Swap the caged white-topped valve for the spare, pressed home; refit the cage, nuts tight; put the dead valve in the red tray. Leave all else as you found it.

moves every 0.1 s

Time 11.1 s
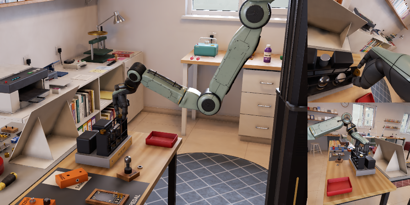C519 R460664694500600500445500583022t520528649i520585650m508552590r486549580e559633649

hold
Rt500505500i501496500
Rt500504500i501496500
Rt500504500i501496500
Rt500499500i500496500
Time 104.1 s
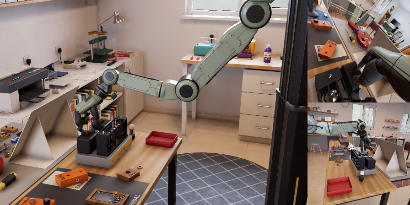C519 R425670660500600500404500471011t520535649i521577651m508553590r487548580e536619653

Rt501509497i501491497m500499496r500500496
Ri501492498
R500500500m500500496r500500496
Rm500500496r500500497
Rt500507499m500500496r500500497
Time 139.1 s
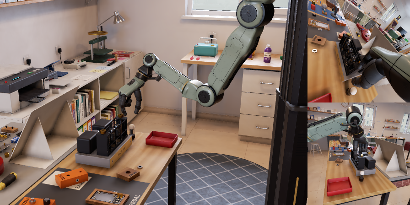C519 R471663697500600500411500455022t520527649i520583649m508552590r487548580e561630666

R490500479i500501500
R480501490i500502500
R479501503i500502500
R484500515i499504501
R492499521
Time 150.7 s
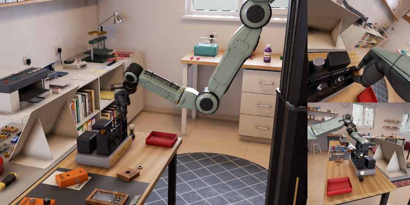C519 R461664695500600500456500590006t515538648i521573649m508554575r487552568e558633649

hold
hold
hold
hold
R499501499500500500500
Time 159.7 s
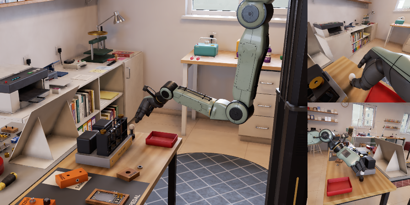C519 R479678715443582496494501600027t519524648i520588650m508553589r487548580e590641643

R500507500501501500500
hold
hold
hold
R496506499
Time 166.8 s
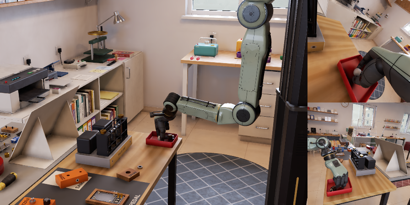C519 R508701708500600500473500596014t520533649i521578650m509554576r487552568e596641639

Rt500495500i499506500m500499503r500498503
Rm500497505r500499506
Rt500498500m500498509r500499506
Rm499499508r500499507
Rm499501506r500498505
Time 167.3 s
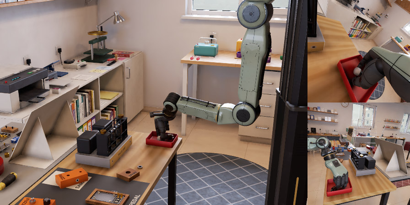C519 R508701708500600500473500596020t520528649i520584650m508551586r487550576e596641639

Rm500502504r500498504
Rm500501502r500499503
Rm500501502
hold
hold
R500491500m500500501
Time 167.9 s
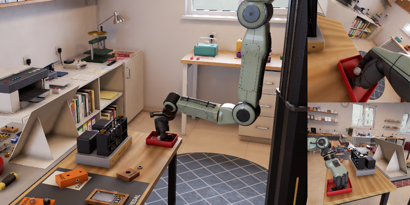C519 R508701708500600500473500596021t520528649i520584650m508553589r487548580e596641639

R501481500
R502470499
R505462496t500499500i500501500
R511458490t500495500i500505500
R518458485t500492500i500508500
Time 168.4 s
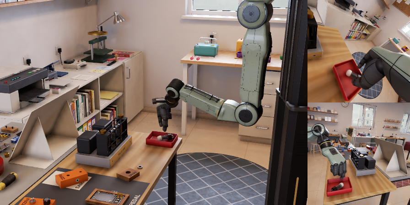C519 R511684706500600501473499596023t520527649i520585650m508552590r487548580e599641638

R520463484t500490500i500510500
R519470484t500489500i500511500
R514479488t500491500i500509500
R509487492
R504494496
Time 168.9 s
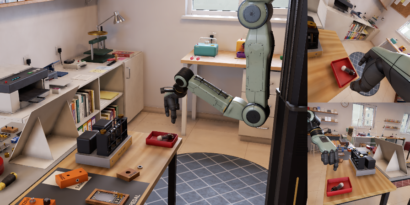C519 R520669699499600501473499596045t520512649i520600650m508553590r487548580e605641634

R501498499
hold
hold
hold
hold
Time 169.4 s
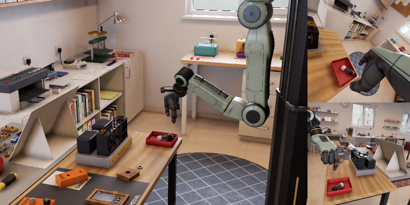C519 R520669699500600500473500596045t520512649i520600650m508553590r487548580e605641635

hold
hold
hold
hold
hold
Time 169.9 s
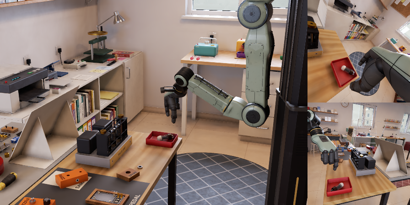C519 R520669699500600500473500596045t520512649i520600650m508553590r487548580e605641635

done
